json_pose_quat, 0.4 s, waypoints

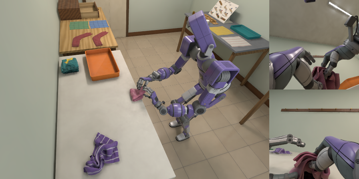R 569 -73 59, 65 55 -52, 68 -10 73, 4, tips 16 32 125, 21 52 126, 9 52 127, -13 48 122. L 541 -28 61, 64 -77 -5, -3 4 -100, 66, tips 15 -6 124, 21 -88 125, 4 -87 125, -13 -88 122. Base. Camera 940 838 1034, -23 -66 -71, -96 28 5
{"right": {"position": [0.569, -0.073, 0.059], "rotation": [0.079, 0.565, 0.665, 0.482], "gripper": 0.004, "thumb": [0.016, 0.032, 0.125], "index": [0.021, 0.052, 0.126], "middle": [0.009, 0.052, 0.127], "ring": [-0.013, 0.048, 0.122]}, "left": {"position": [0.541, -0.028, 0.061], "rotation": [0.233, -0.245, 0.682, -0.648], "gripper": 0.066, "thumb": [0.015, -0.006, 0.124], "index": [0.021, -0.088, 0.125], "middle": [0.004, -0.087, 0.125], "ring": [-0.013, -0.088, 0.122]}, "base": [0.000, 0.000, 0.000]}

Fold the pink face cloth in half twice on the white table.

{"right": {"gripper": 0.000, "thumb": [0.019, 0.071, 0.107], "index": [0.019, 0.029, 0.115], "middle": [0.005, 0.039, 0.120], "ring": [-0.012, 0.047, 0.121]}, "left": {"position": [0.546, -0.036, 0.079], "middle": [0.004, -0.088, 0.125]}}
